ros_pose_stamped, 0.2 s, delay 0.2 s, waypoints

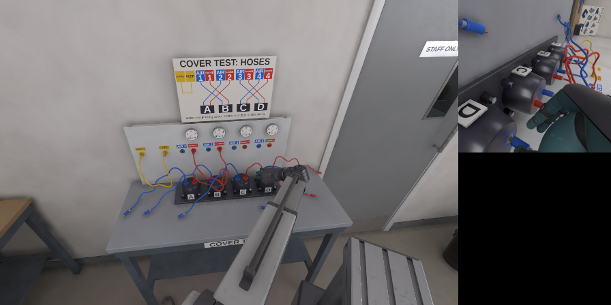R 170 -728 969, 41 -74 -54, 82 55 -13, 29, tips 21 27 122, 21 68 123, 4 73 122, -12 71 118, -22 52 101. Base. Head -64 35. Camera -10 90 1696, 35 -74 -58, -90 -43 0
pose: {position: {x: 0.1703, y: -0.7281, z: 0.9692}, orientation: {x: 0.385, y: 0.788, z: -0.276, w: 0.393}}
gripper: {position: 0.0293}
thumb: {thumb_x: 0.0212, thumb_y: 0.0266, thumb_z: 0.1223}
index: {index_x: 0.0210, index_y: 0.0683, index_z: 0.1235}
middle: {middle_x: 0.0043, middle_y: 0.0735, middle_z: 0.1223}
ring: {ring_x: -0.0123, ring_y: 0.0707, ring_z: 0.1178}
little: {little_x: -0.0225, little_y: 0.0523, little_z: 0.1007}
base: {forward: 0.0000, left: 0.0000, turn_left: 0.000}
head: {pan: -1.123, tilt: 0.615}

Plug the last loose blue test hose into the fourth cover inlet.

pose: {position: {x: 0.1790, y: -0.7433, z: 0.9780}, orientation: {x: 0.407, y: 0.831, z: -0.197, w: 0.323}}
gripper: {position: 0.0291}
thumb: {thumb_x: 0.0211, thumb_y: 0.0261, thumb_z: 0.1226}
index: {index_x: 0.0210, index_y: 0.0684, index_z: 0.1239}
middle: {middle_x: 0.0043, middle_y: 0.0735, middle_z: 0.1222}
ring: {ring_x: -0.0129, ring_y: 0.0741, ring_z: 0.1189}
little: {little_x: -0.0239, little_y: 0.0603, little_z: 0.1052}
head: {pan: -1.119, tilt: 0.616}
